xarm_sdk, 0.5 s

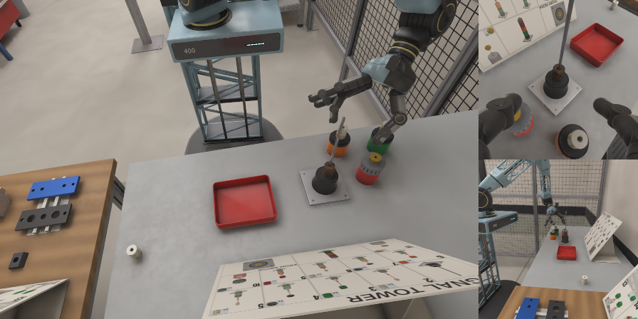R 480 382 157, 54 -53 -65, -66 -75 6, 93, tips 0 -59 176, 30 124 157, 0 57 178, -30 122 160. Camera 941 136 664, -60 -8 -80, 1 100 -10
arm.set_servo_cartesian([480.4, 381.8, 156.7, 174.5, -49.4, -37.3])
arm.set_gripper_position(520)
arm.move_thumb(0.0, -59.4, 175.6)
arm.move_index(30.3, 124.2, 157.4)
arm.move_middle(0.0, 57.1, 178.2)
arm.move_ring(-30.3, 121.7, 159.6)

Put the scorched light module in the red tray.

arm.set_servo_cartesian([487.0, 370.8, 157.5, 173.7, -49.5, -36.8])
arm.set_gripper_position(524)
arm.move_thumb(0.0, -60.2, 175.6)
arm.move_index(30.3, 124.9, 157.2)
arm.move_middle(0.0, 56.9, 177.4)
arm.move_ring(-30.3, 125.7, 155.8)
